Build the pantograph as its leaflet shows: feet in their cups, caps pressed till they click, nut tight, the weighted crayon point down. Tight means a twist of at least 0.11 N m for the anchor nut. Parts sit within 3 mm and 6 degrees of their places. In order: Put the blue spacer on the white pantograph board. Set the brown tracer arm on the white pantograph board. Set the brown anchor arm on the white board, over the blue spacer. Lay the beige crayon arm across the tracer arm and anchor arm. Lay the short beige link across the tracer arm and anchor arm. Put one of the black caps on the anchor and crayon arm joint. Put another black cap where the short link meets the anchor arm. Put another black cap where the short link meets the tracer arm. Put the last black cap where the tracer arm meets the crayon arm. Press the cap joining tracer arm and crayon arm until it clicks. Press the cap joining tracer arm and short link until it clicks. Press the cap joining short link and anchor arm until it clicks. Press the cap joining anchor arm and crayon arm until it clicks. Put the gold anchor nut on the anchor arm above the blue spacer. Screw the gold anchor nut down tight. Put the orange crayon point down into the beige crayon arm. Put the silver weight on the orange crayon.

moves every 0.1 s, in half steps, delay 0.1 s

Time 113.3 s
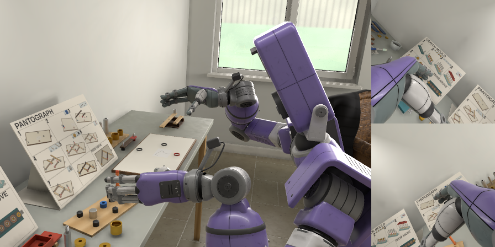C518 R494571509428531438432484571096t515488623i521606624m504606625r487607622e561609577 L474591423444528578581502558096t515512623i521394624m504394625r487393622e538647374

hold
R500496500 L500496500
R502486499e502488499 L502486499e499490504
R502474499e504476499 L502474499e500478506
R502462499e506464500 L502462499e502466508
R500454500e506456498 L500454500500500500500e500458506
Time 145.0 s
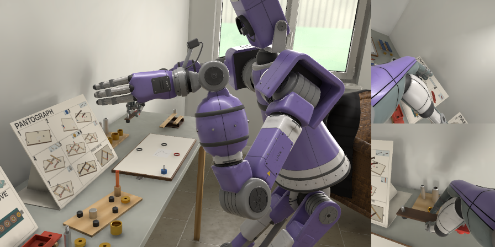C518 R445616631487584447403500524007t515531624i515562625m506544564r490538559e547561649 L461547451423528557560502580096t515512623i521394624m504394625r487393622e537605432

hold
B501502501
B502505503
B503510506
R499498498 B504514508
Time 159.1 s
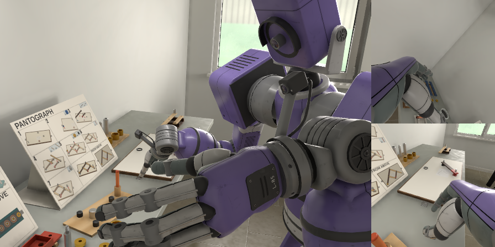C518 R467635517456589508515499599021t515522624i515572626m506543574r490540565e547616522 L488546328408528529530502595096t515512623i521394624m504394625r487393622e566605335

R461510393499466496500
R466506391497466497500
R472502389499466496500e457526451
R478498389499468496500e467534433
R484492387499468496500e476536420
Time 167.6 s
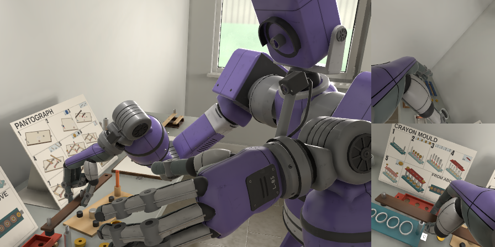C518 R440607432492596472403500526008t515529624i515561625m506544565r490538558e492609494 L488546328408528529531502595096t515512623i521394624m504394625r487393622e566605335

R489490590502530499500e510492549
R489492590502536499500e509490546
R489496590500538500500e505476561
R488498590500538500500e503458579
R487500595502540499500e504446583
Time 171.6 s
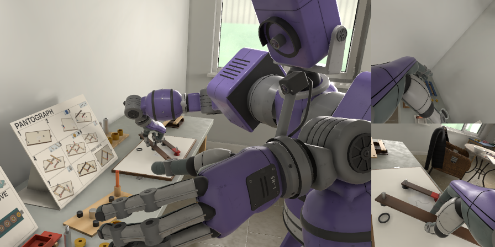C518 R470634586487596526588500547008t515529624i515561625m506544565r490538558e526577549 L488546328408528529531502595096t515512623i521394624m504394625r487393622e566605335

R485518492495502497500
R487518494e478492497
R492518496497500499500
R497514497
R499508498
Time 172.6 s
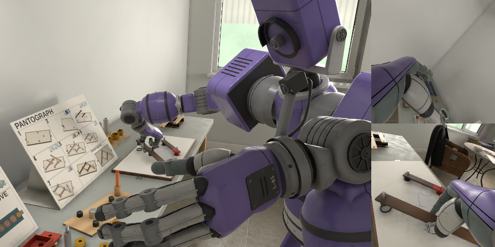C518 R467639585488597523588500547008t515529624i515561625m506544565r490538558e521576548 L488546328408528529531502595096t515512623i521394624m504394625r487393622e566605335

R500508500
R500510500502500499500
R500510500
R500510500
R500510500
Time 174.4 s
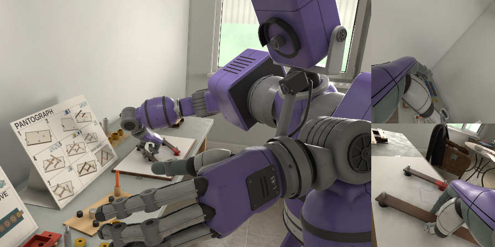C518 R467645585488596524588499547011t515527624i515563626m506544565r490538558e520578546 L488547328408528529531502595096t515512623i521394624m504394625r487393622e566605335

Rt500498500i500502500
Rt500494500i499507500m500500502r500500501
Ri499508499m500498503r500501504
Rt500498500m500498504r500501505
Ri500502500m500498504r500501505
R500496500m500501505r500501504
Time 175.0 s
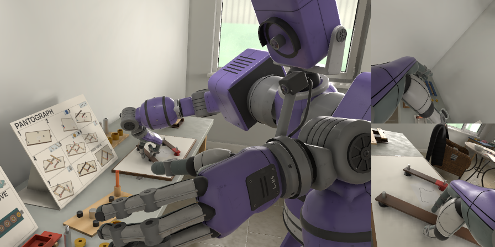C518 R467645585488596524588499547019t515523624i515571625m506541569r490539563e520578546 L488546328408528529531502595096t515512623i521394624m504394625r487393622e566605335

R501474496m500502505
R501450489500498500500m500501502
R499442479503488503500m500501501
R494446468508478504500m500501501
R489456459511470507500
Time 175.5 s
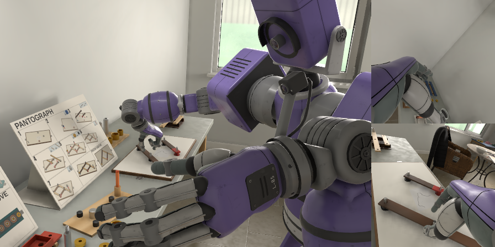C518 R467634581485596525584500554019t515523624i515571626m507543573r490540566e525576549 L488546328408528529531502595096t515512623i521394624m504394625r487393622e566605335

R485464454511466507500e532494508
R484470452509466508500e528494508
R482472451509466510500e525496506
R484476451508466510500e525500505
R484476451508466510500
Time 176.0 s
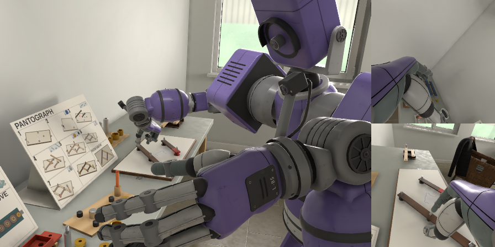C518 R462626568469591526564500577019t515523624i515571626m507544574r490540566e533576550 L488547328408528529531502595096t515512623i521394624m504394625r487393622e566605335

R482478451508466510500
R482482451506466511500
R482482451506466511500
R479482450504468513500
R479484450504468513500e513496502
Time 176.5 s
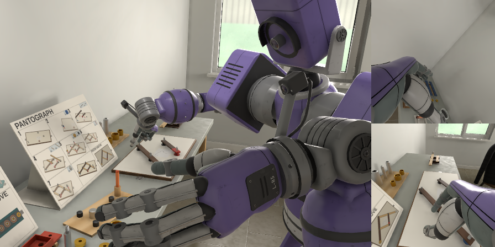C518 R456620555453586520537499593019t515523624i515571626m507544574r490540566e538576551 L488547328408528529531502595096t515512623i521394624m504394625r487393622e566605335

R477486451504466513500e514492504
R474486452502464512500e514492504
R472486454500466513500e513496502
R471488455501466515500
R469490456501466515500
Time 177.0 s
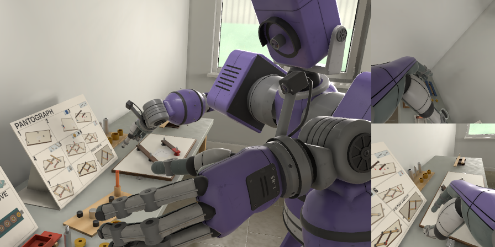C518 R449616542439579504507500600019t515523624i515571626m507544574r490540566e541574552 L488546328408528529531502595096t515512623i521394624m504394625r487393622e567605335

R465490459500466513500
R464490459498466513500
R465490459498466513500e507496502
R467490456498464513500e505492503
R472490452496464514500
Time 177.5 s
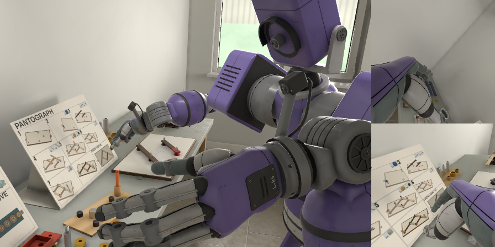C518 R439613530432572484477500597019t515523624i515571626m507544574r490540566e542574552 L488546328408528529531502595096t515512623i521394624m504394625r487393622e567605335

R477490451494466515500
R483490449494466513500
R489490447494466513500
R495490447494464513500e517498501
R500490448493466511500e511494501
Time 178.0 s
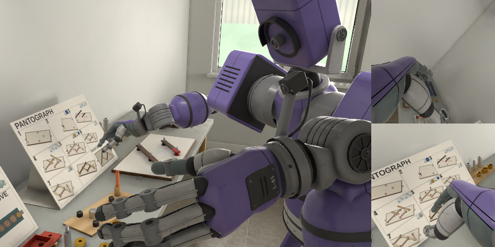C518 R435611515433562459448500585019t515523624i515571626m507544574r490540566e545575552 L488547328408528529531502595096t515512623i521394624m504394625r487393622e566605335

R501488445492472509500e503494501
R501488445494478506500
R501492464
R502500487
hold
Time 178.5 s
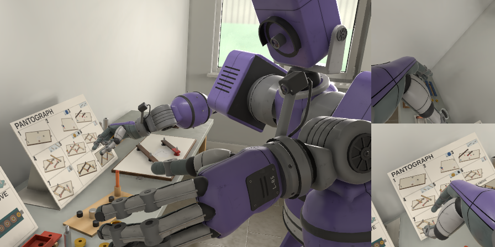C518 R436608504438558447435500576019t515523624i515571626m507544574r490540566e544574552 L488547328408528529531502595096t515512623i521394624m504394625r487393622e567605335

hold
R498500501
B500499499
B500497498
B500495496
R501500502 B500493494
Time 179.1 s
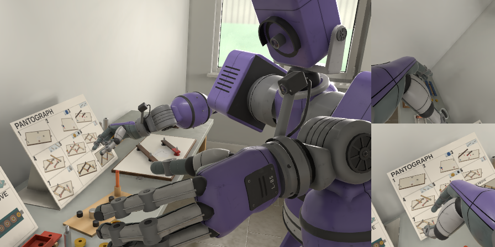C518 R436608505438558447435500576019t515523624i515571626m507544574r490540566e544574553 L487547329408528529531502595096t515512623i521394624m504394625r487393622e566605336

B500491491
B500489489
B500487488
B500485487
B500484485
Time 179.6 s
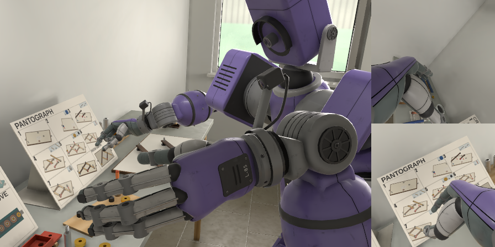C518 R436608516436558449438500578019t515523624i515571626m507544574r490540566e546574560 L481547337410528533534502594096t515512623i521394624m504394625r487393622e559605342

B500482483
B500480481
B500478479
B499476478
B499474476
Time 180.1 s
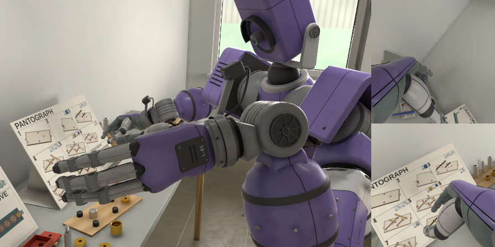C518 R437608534433558454443500582019t515523624i515571626m507544574r490540566e551574571 L470547353412528539541502591096t515512623i521394624m504394625r487393622e548605354

B500473475
B500472474
B500470472
B499468471
B499466469
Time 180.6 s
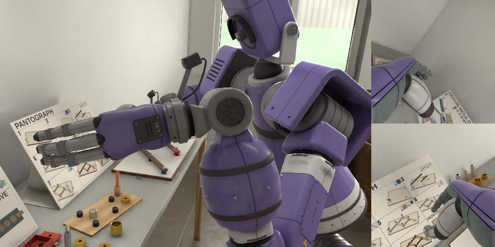C518 R441608561429558460452500587019t515523624i515571626m507544574r490540566e558574587 L456547377416528547549502587096t515512623i521394624m504394625r487393622e533605371

B499466469
B499465467
B499464466
B499463465
B499462465
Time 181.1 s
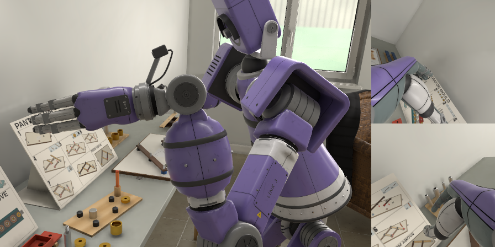C518 R449608593424558469462500593019t515523624i515571626m507544574r490540566e568574606 L443547409422528556559502581096t515512623i521394624m504394625r487393622e518605394

B499461464
B499460463
B499460463
B499459462
B499458461
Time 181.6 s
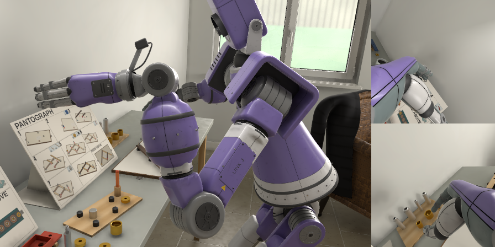C518 R463608628421558479475500597019t515523624i515571626m507544574r490540566e583574625 L432547447430528566569502572096t515512623i521394624m504394625r487393622e504605422

B499458461
B499458461
B499457460
B499458461
B499458461
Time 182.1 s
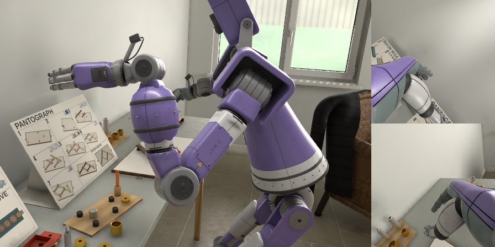C518 R483608663419558491489500599019t515523624i515571626m507544574r490540566e601574643 L426547488441528576579502561096t515512623i521394624m504394625r487393622e494605453

B499458461
B499458461
B498457461
B498458462
B499460462
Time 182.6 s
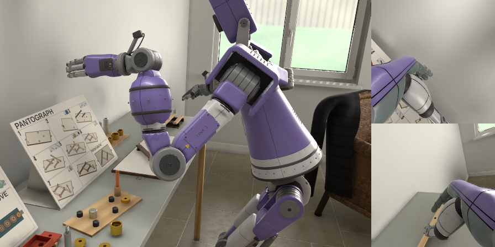C518 R507608695418558502503500600019t515523624i515571626m507544574r490540566e621574658 L426547530452528583587502550096t515512623i521394624m504394625r487393622e489605485

B499460462
B499461464
B499461464
B499462465
B499463465
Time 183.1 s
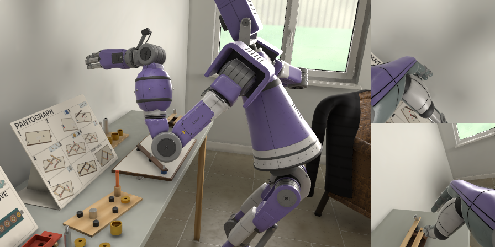C518 R534608721419558513517500599019t515523624i515571626m507544574r490540566e642574669 L432547568464528589593502537096t515512623i521394624m504394625r487393622e488605515

B499464467
B500465467
B500466469
B499468470
B499470472
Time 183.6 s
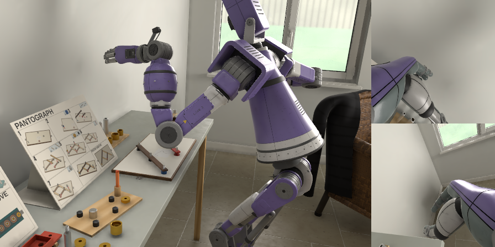C518 R560608741422558523528500596019t515523624i515571626m507544574r490540566e661574676 L441547602474528593597502526096t515512623i521394624m504394625r487393622e490605542

B499471473
B500472474
B500474476
B500475477
B500477478
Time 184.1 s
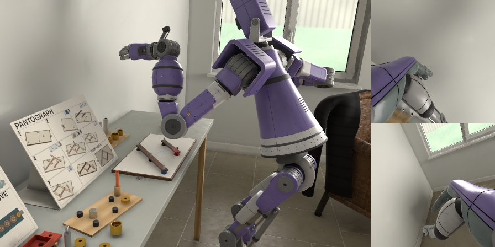C518 R583608755424558530537500593019t515523624i515571626m507544574r490540566e677574681 L451547627483528595599502517096t515512623i521394624m504394625r487393622e494605563

B500479480
B500481482
B500482484
B500484486
B500486487
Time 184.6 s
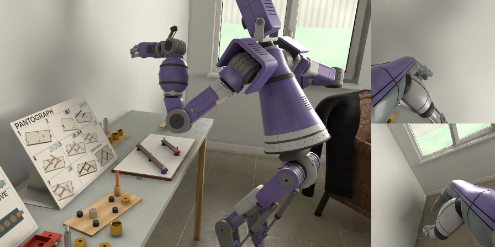C518 R600608763426558535543500590019t515523624i515571626m507544574r490540566e688574683 L459547645490528596599502510096t515512623i521394624m504394625r487393622e498605577

B500488489
B500490491
B500492493
B500494495
B500497496
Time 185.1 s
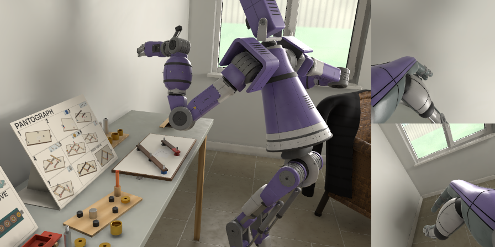C518 R609608767428558538547500588019t515523624i515571626m507544574r490540566e693574684 L465546654493528596600502507096t515512623i521394624m504394625r487393622e500605584

hold
hold
hold
hold
hold
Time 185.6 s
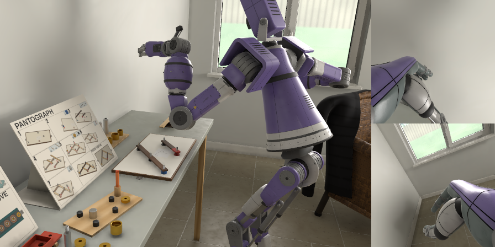C518 R610608767428558538547500588019t515523624i515571626m507544574r490540566e694574684 L465547655494528596600502506096t515512623i521394624m504394625r487393622e500605584

hold
Li499500500m500513500r500505501
Li496500500m500539491r500528499
Li495500500m501556468r501560478
Li496500500m502545454r502558452
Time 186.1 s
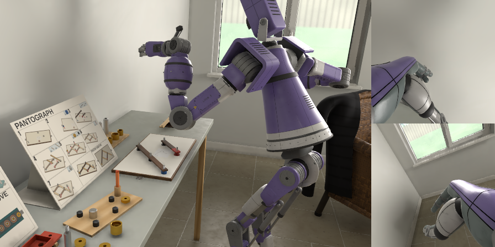C518 R610608767428558538547500588019t515523624i515571626m507544574r490540566e694574684 L465546655494528596600502506088t515512623i519395624m504423621r487413622e500605584

Lm502522461r505533448
Lr502508471
Lr500501491
Lm500500498r500499496
L499506509498500501500t500496501i499509501
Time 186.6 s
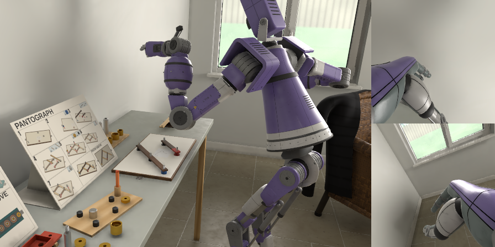C518 R610608767428558538547500588019t515523624i515571626m507544574r490540566e694574684 L465546655494528596600502506072t515512623i516395624m506457575r490461569e500605584

L494522527494504500500t500490501i499515501
L493542549487506498500t500489501i500515501
L497560566482508497500t500487500i500513500
L505572572481508500500t500488500i500513500
L516580568479508501500t500488500i500512500
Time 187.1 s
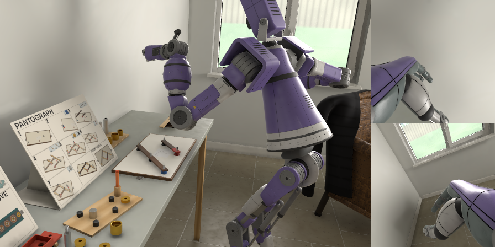C518 R610608767428558538547500588019t515523624i515571626m507544574r490540566e694574684 L464557666498537593600501501047t515498624i515415625m506456574r490460566e502607587

L526586561477510499500t500487500i500512500
L537590555477510499500t500489500i500505500
L540590552479510501500t500490500i500505500
L538588553479510501500t500501500
L533590556477510501500t500491498i501514497m500500498r500500498
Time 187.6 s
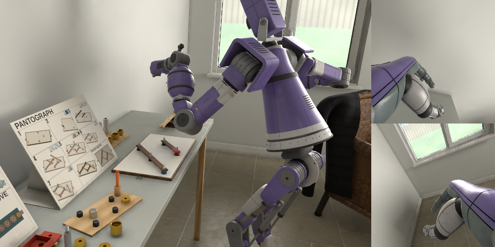C518 R610608767428558538547500588019t515523624i515571626m507544574r490540566e694574684 L473580680506555584600501493024t515481624i515428625m506457574r490460566e508612591

L528588560478508503500t500498500i500501500m500499500r500501500e513510519
L524590561480508502500t500496500m500500501
L520588561479510501500t500494499i500504499m499500500r499500500
L520588561477510501500t500500501i500498500m500501500r500499500
L519590559478510503500t500501501
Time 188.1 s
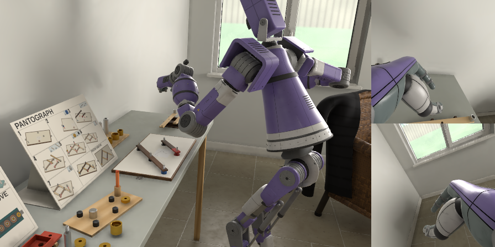C518 R610608767428558538547500588019t515523624i515571626m507544574r490540566e694574684 L480604696511570570599500484014t515475623i516434624m506456574r490460565e512614598

L519592557478510505500m500500501r500500501
L518596555478510505500
L516590549482508504500e513498534
L513580540486506502500e511498528
L507560527492502502500e511500520
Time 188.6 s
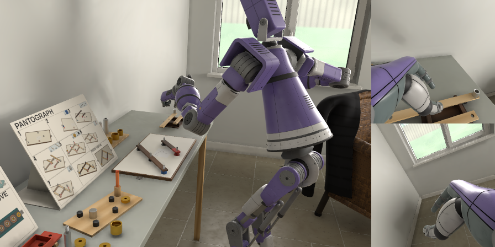C518 R610608767428558538547500588019t515523624i515571626m507544574r490540566e694574684 L485629710514582555597500476019t515477625i516430625m506457575r490460566e516615607

L504532511496500501500
L501508502
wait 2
L500500500
hold
L496512506e492494501
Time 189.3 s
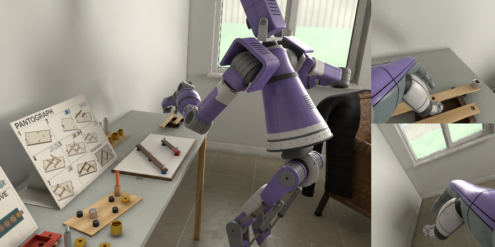C518 R610608767428558538547500588019t515523624i515571626m507544574r490540566e694574684 L485635712514584553597500475019t515477625i516430625m506457575r490460566e517615608

L487526513e484488503
L483536518500498500500e489490510
L486540521
L496536520
L500526519
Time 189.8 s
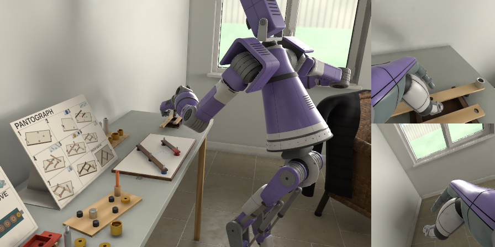C518 R610608767428558538547500588019t515523624i515571626m507544574r490540566e694574684 L483643716513584553597500476019t515477625i516429625m506457575r490460566e515613611

L502518512
hold
hold
hold
Lt500493499i499503500
hold
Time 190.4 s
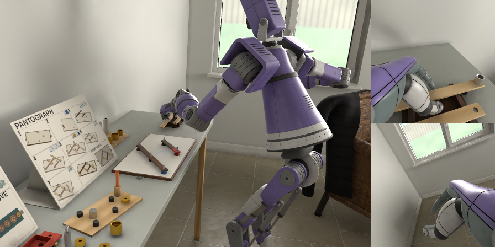C518 R610608767428558538547500588019t515523624i515571626m507544574r490540566e694574684 L483645718513584553597500476019t515477625i516430625m506457575r490460566e516613612

Lt500494500i500503501
Lt500496500i500504500
Lt500497500i500505500
Lt500496500i500506500
Lt500501500i500501500
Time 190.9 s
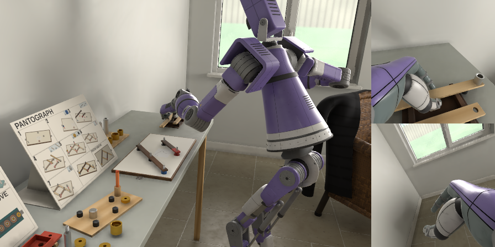C518 R610608767428558538547500588019t515523624i515571626m507544574r490540566e694574684 L483645718513584553597500476009t515469624i515434626m506457574r490460566e516613612

Lt500495498i501505498m500500499r500500499
Lt501489496i502511496m500500497r500500497
Lt501484495i502515495
Li502514496m500500497r500500497
Lm500500497r500500497
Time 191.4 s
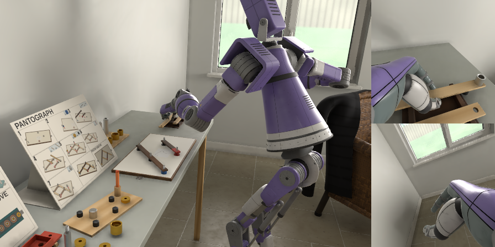C518 R610608767428558538547500588019t515523624i515571626m507544574r490540566e694574684 L483645718513584553597500476007t515468624i516436625m506457572r490460564e516613612

Lm500500497
Lt502486496m500500497r500500497
hold
Lm500500497r500499497
hold
Lm500500498r500502499
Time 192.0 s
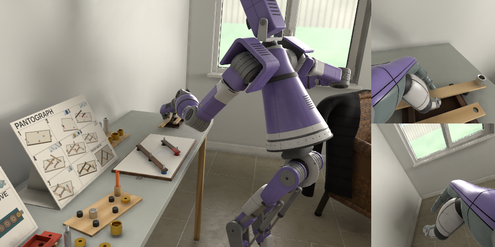C518 R610608767428558538547500588019t515523624i515571626m507544574r490540566e694574684 L483645718513584553597500476007t515468624i516436625m506456566r490459558e516613612

hold
hold
Lr500501501
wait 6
L499472496
L498446488
L494436464500508500500
